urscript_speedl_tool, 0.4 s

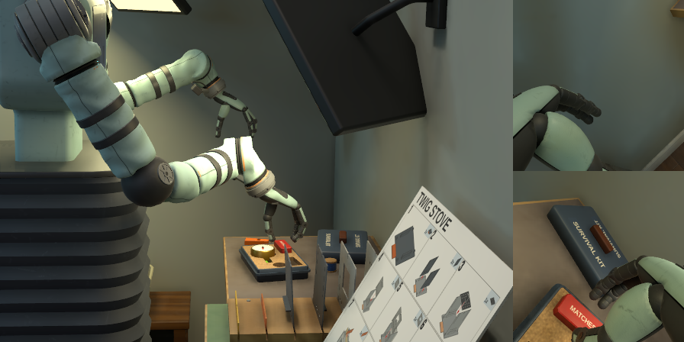R 59 514 1707, 0 100 0, 98 0 21, 33, tips 12 17 104, 18 62 105, 3 62 105. L -54 383 2202, 0 100 0, -100 0 -2, 76, tips 13 5 104, 18 -83 106, 4 -84 105. Camera 568, 0 21 98, 100 -1 0

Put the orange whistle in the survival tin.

speedl(in_tool([-0.103, -0.031, -0.179, -0.01, -0.01, 0.08]), a=5) # right
rq_move(151) # right
set_thumb([0.000, 0.000, 0.000]) # right
set_index([0.000, 0.000, 0.000]) # right
set_middle([0.000, 0.000, 0.000]) # right
speedl(in_tool([0.164, -0.021, 0.041, -0.01, 0.00, 0.71]), a=5) # left
rq_move(127) # left
set_thumb([0.000, -0.031, 0.001]) # left
set_index([0.000, 0.033, 0.001]) # left
set_middle([0.000, 0.036, 0.000]) # left
